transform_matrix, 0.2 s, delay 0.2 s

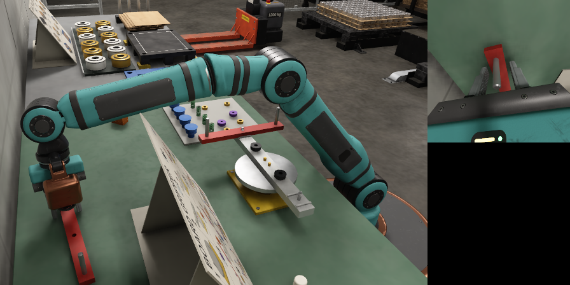R 995 -9 11, -2 20 -98, -99 -10 0, 44. Base. Camera 942 716 632, -34 -77 -54, -92 38 4
matrix: 0.098 -0.995 -0.022 0.995 -0.974 -0.100 0.202 -0.009 -0.203 0.002 -0.979 0.011; gripper: 0.044
base: 0.000 0.000 0.000

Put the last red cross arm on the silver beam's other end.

matrix: 0.098 -0.995 -0.023 0.995 -0.974 -0.100 0.204 -0.009 -0.205 0.003 -0.979 0.011; gripper: 0.000
